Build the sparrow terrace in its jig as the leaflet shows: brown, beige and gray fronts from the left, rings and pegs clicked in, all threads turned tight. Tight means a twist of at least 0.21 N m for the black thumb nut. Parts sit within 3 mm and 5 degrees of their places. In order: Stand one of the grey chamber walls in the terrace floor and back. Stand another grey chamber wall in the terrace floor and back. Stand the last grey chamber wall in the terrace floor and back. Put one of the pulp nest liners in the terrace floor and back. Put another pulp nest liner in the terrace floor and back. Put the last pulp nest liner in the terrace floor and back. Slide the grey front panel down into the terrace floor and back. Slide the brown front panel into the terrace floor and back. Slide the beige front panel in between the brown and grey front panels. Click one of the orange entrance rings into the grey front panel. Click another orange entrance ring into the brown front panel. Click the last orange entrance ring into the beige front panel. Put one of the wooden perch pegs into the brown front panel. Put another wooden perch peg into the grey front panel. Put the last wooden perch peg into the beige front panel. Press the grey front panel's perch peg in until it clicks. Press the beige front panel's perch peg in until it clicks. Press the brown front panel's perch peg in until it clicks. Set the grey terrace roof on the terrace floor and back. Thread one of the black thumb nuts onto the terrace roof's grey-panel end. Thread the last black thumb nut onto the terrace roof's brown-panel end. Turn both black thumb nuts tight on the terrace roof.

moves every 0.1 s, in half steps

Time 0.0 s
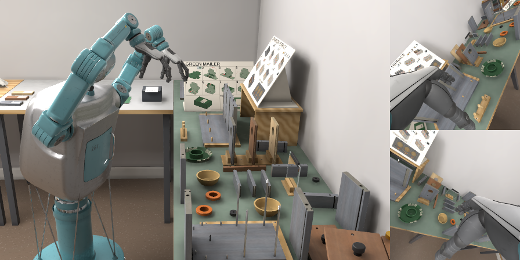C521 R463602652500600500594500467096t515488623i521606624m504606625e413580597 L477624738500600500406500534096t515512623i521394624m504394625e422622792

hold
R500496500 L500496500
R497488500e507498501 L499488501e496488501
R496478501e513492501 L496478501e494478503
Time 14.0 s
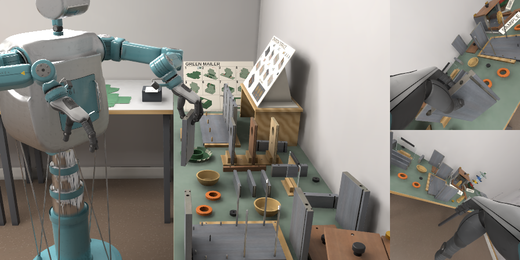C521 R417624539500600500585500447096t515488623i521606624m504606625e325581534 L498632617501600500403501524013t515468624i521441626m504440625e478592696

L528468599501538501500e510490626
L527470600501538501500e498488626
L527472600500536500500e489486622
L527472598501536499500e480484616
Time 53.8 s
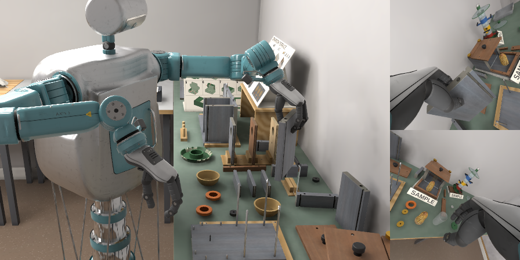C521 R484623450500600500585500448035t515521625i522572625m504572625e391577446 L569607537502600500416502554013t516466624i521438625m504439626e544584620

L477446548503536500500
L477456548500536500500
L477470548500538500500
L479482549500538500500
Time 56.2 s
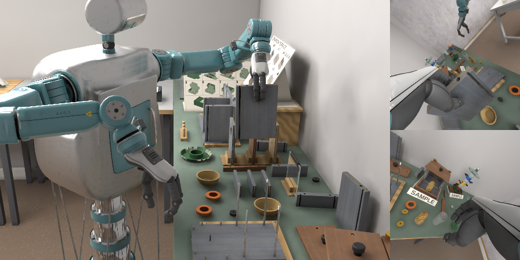C521 R484623450500600500585500448035t515521625i522572625m504572625e391577446 L551597575504600498501502600013t516466624i521438625m504439626e534585658

hold
B498503502
B494511509
B487522518
L501498510 B480532527
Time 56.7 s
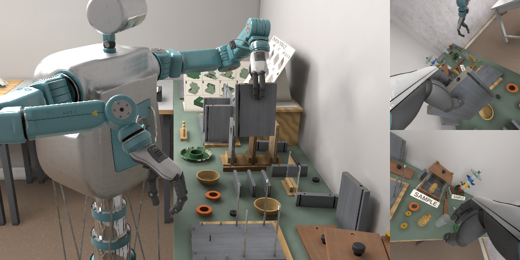C521 R487623456500600500587500450035t515521625i522572625m504572625e395577450 L552597583504600499498501600013t516466624i521438625m504439626e532585667

B474541534
B470547539
B467550542
B467551543
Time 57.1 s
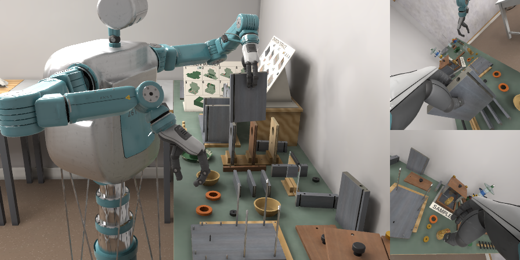C521 R500623489500600500592500461035t515521625i522572625m504572625e409577471 L549597622505600499486502599013t516466624i521438625m504439626e520585702

B468550542
B471546539
B475539534
B480530526
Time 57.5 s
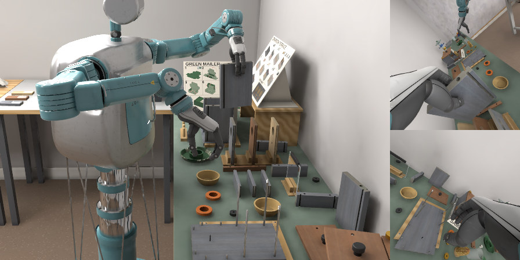C521 R509622523500600500596500472035t515521625i522572625m504572625e421577494 L542597662505600499474502597013t516466624i521438625m504439626e503585737

B487521518
B494510509
L503498494501500501500 B499506505
B500513509
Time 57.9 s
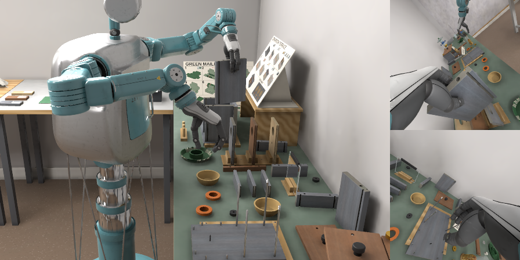C521 R511623533500600500597500476035t515521625i522572625m504572625e424577501 L539597673504600500471502596013t516466624i521438625m504439626e497585747

L500496500 B498527519
B496541528
B495551535
B494557540
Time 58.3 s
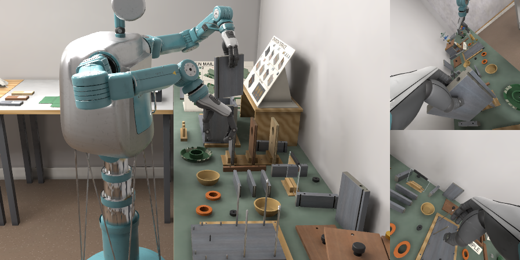C521 R520623552500600500598500482035t515521625i522572625m504572625e437577518 L538597693504600500465501594013t516466624i521438625m504439626e491585769

B493560543
B493561543
B494559541
B495554538
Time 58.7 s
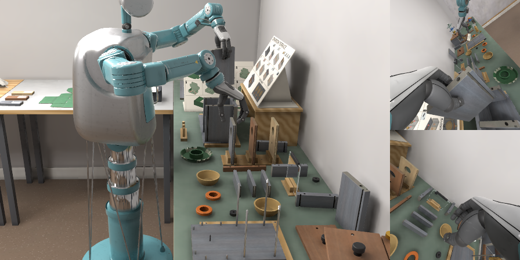C521 R534623598500600500600500497035t515521625i522572625m504572625e456577548 L532597741504600501451501587013t516466624i521438625m504439625e477585804

B496546533
B497535525
B498523517
B499510508
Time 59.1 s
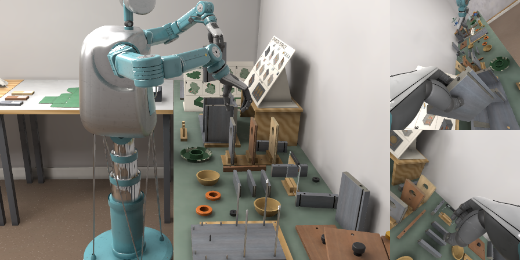C521 R540623625500600499600500505035t515521625i522572625m504572625e466577568 L526597766504600501444502583013t516466624i521438625m504439625e465585825

hold
hold
hold
hold
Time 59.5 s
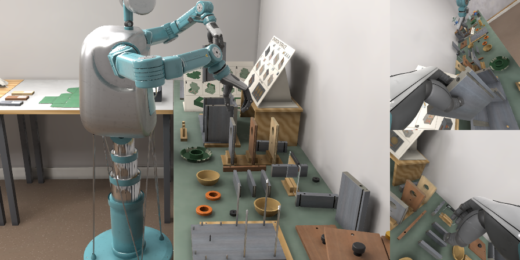C521 R540623624500600500600500505035t515521625i522572625m504572625e466577568 L526597765504600501444501583013t516466624i521438625m504439626e465585825

hold
Lt500483494i500511496m500508496
hold
hold
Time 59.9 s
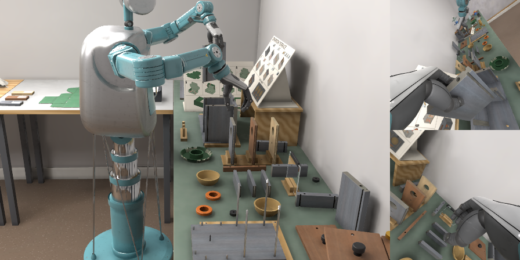C521 R540623624500600500600500505035t515521625i522572625m504572625e466577569 L526597766504600501444501583013t515466624i521439625m504439625e465585825

hold
L497500506500508500500
L497504511500518500500
L496508518500528500500
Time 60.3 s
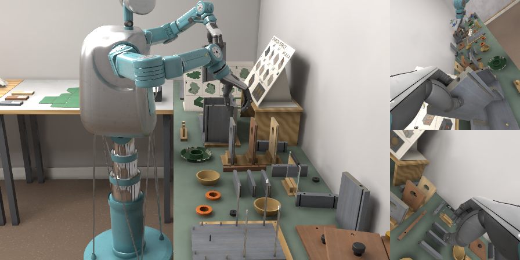C521 R540623625500600500600500505035t515521625i522572625m504572625e466577569 L526598767504600501449501586013t515466624i521439625m503439625e465586825

L496508524501534499500
L496510524501536499500
L494510523501536499500
L494512523500536500500
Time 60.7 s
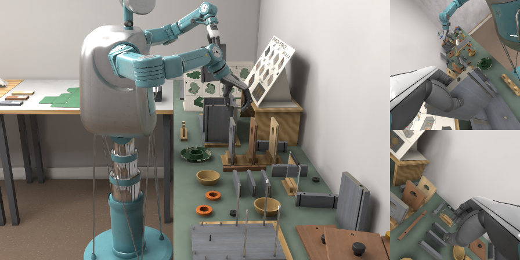C521 R540623625500600500600500505035t515521625i522572625m504572625e466577569 L525600772505600500473501596013t515467624i521439625m503439625e465587825

L494520523501534501500
L494546520503530500500
L496576516501522499500
L497594508500512500500
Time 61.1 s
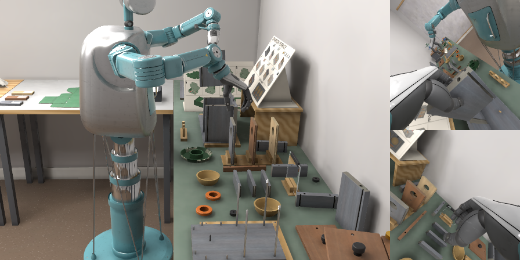C521 R540623625500600500600500505035t515521625i522572625m504572625e466577569 L524611776505600500494500600013t515467624i521439625m503439625e464591825

L500600503
L500600500e476522507
L499600499e480518506
L499598499
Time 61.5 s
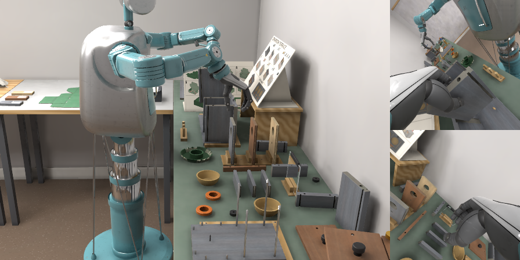C521 R540623625500600500600500505035t515521625i522572625m504572625e466577569 L524632777505600500496500600013t515467624i521439625m503439625e459597827

L500594500
L500576500
L500554500
L499526499
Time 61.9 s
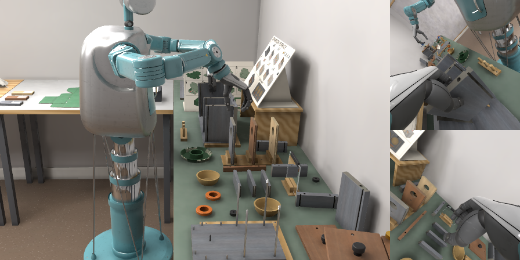C521 R540623625500600500600500505035t515521625i522572625m504572625e466577569 L524649777505600500496500600013t515467624i521439625m503439625e458602826

hold
hold
hold
hold
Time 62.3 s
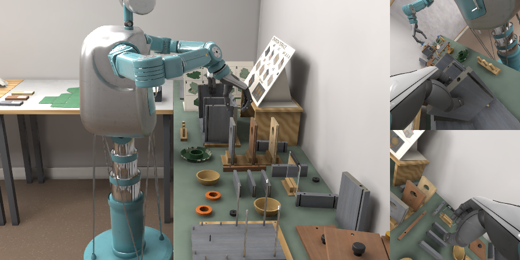C521 R540623625500600500600500505035t515521625i522572625m504572625e466577569 L524651777505600500496500600013t515467624i521439625m503439625e458602826

hold
L500494500
hold
hold
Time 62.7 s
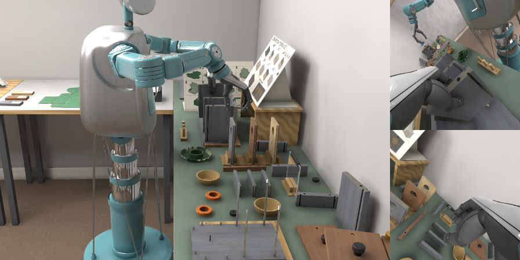C521 R540623625500600500600500505035t515521625i522572625m504572625e466577569 L524650777505600500496500600013t515467624i521439625m503439625e458602826

hold
L507502499501502499500
L511506497503504500500
L513504499501504501500
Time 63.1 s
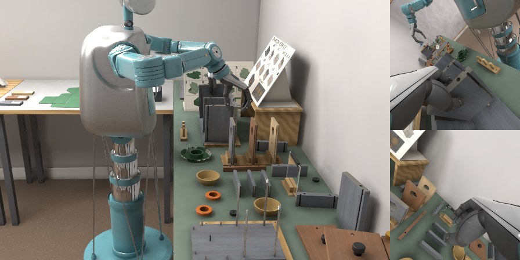C521 R540623625500600500600500505035t515521625i522572625m504572625e466577569 L525651777505600501497499600013t515467624i521439625m503439625e459603825

L511500500
L508498500500502500500
L508498500
hold
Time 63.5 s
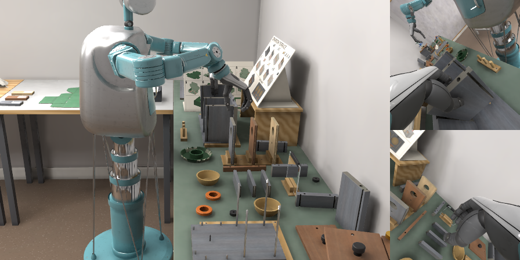C521 R540623625500600500600500505035t515521625i522572625m504572625e466577569 L527652777505600501499499600013t515467624i521439625m503439625e462604824

hold
hold
L504500499501498501500
L508504500500498503500
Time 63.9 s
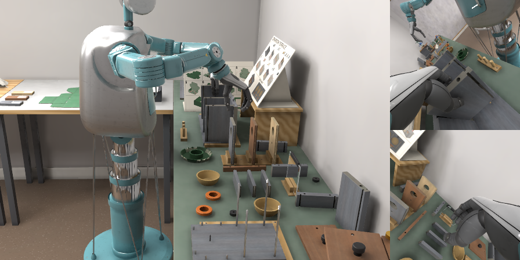C521 R540623625500600500600500505035t515521625i522572625m504572625e466577569 L528652777504600501498499600013t515467624i521439625m503439625e462604824

L508508500500500503500
L507510501500500503500
L503510500
L503508500
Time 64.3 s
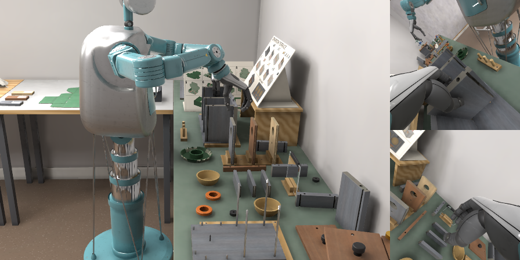C521 R540623625500600500600500505035t515521625i522572625m504572625e466577569 L529655777502600501498499600013t515467624i521439625m503439625e464605822

L503506500
hold
hold
hold
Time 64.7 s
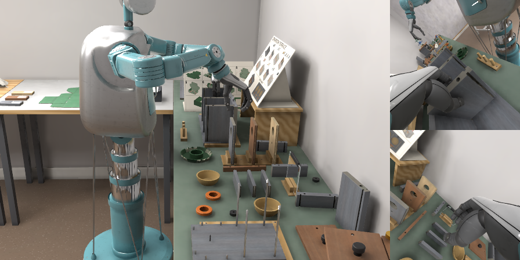C521 R540623625500600500600500505035t515521625i522572625m504572625e466577569 L529656777502600501498499600013t516467624i521439625m503439625e464606822

hold
L500504500
L500512500500500500500
L500518500
L500516500500500503500
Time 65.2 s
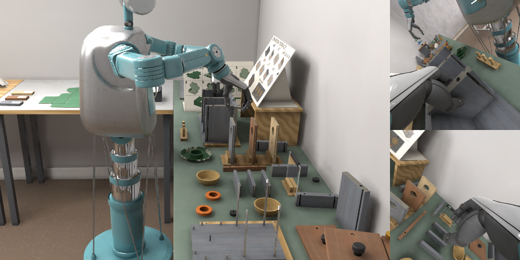C521 R540623625500600500600500505035t515521625i522572625m504572625e466577569 L529658777502600501498499600013t516467624i521439625m503439625e464607822

L500508500
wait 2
L500502500t500491498i500505499m500503499
Lt501500500i500501500m500501500
Lt500501500i500499500m500499500
Lt500501500i500498500m500498500
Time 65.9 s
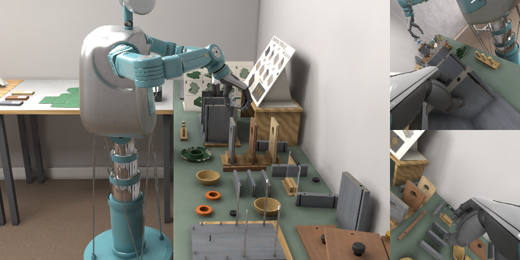C521 R540623625500600500600500505035t515521625i522572625m504572625e466577569 L529659777501600501498499600016t516469625i521438625m503438625e464607821

Lt499501500i500498500m500497500
Lt500502500i500497500m500497500
Lt499510499i500492500m500492500
Li500492500
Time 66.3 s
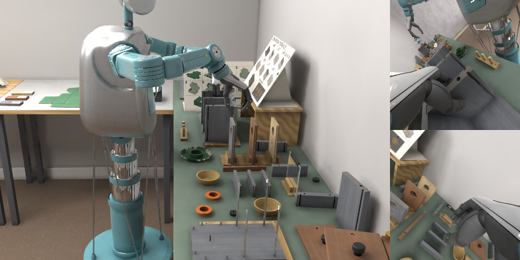C521 R540623625500600500600500505035t515521625i522572625m504572625e466577569 L529660777501600501498499600027t515474624i521432625m503432625e464607821

Lt500507500i500495500m501494500
Li500498500
hold
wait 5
L500486500
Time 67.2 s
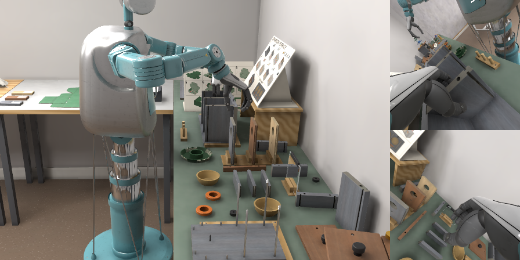C521 R540623625500600500600500505035t515521625i522572625m504572625e466577569 L529660777501600501498499600035t515479625i521428625m504428625e464607821

L500462500
L500434500
L499414499
L499416501500492500500e496464513
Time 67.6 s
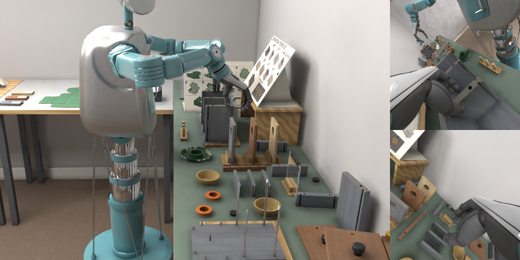C521 R540623625500600500600500505035t515521625i522572625m504572625e466577569 L529647777501600501498499600035t515479625i521428625m504428625e465603822

L499434510499476499500
L499458516497460497500
L497476517499450496500
L499488518499446496500
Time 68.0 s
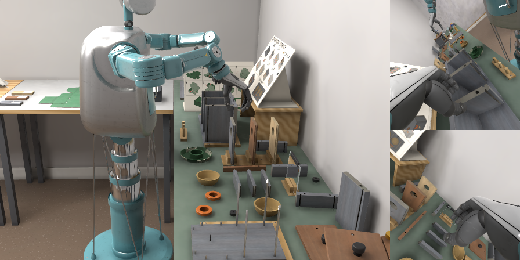C521 R540623625500600500600500505035t515521625i522572625m504572625e466577569 L529637780503600501468500595035t515479625i521428625m504428625e458597827

L500492517499446496500
L500490517497446494500
L499490518497446494500
L499490518497446494500
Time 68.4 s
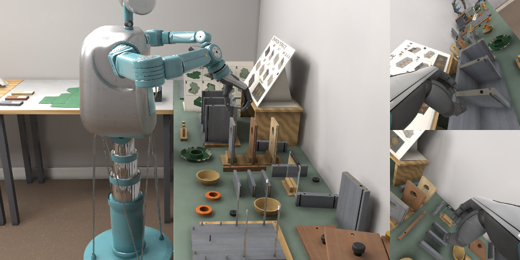C521 R540623625500600500600500505035t515521625i522572625m504572625e466577569 L529635784506600502434503575035t515479625i521428625m504428625e448593831

L499492518497446497500
L497492517497446497500
L497492517499448496500
L499492516499454496500
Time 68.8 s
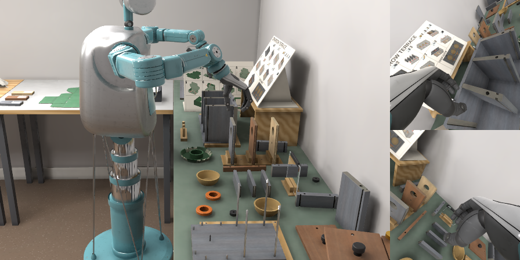C521 R540623625500600500600500505035t515521625i522572625m504572625e466577569 L528633787508600503411506545035t515479625i521428625m504428625e441588833

L500494511497464497500
L501496507499476499500
L500498503
hold
